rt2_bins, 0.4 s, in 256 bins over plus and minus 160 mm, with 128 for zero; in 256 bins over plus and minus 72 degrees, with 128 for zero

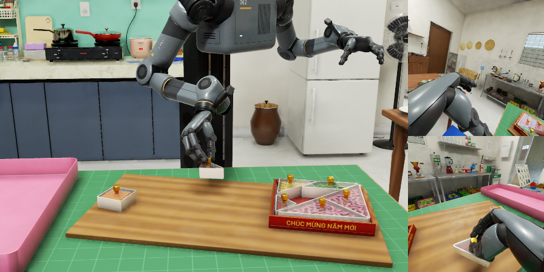R 355 -474 106, 55 -8 -83, -15 -99 0, 7, tips 16 34 123, 25 59 125, 6 56 124, -13 41 58. L 454 155 325, 37 -75 -55, -93 -26 -27, 96, tips 17 13 122, 29 -106 123, 6 -107 125, -18 -107 121. Base. Camera 1196 -1323 512, -68 68 -28, 71 71 -1

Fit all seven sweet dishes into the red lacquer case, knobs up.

0 175 148 155 128 128 144 255 129 136 123 127 124 126 128 125 126 128 128 128 128 128 128 128 128 128 0 128 128 128 128 128 128 128 128 128 128 128 128 128 128 128
